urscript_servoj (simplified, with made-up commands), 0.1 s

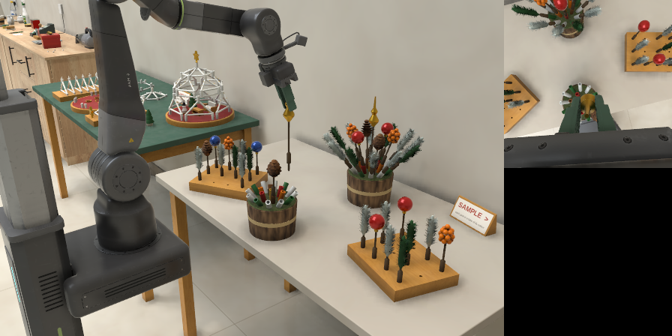R joints 1 11 92 -4 58 11, 509 -86 387, 34 -7 -94, -17 -98 1, 20. Torso joints 467. Base. Camera -312 -1103 756, 52 76 -39, 82 -57 -3
servoj([0.0168, 0.1912, 1.5976, -0.0719, 1.0072, 0.1846])
rq_move(209)
set_torso([0.467])
set_base([0.000, 0.000, 0.0000])

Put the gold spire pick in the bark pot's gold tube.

servoj([-0.0706, 0.1570, 1.7043, -0.0852, 0.9437, 0.2399])
rq_move(214)
set_base([0.000, 0.000, 0.0001])
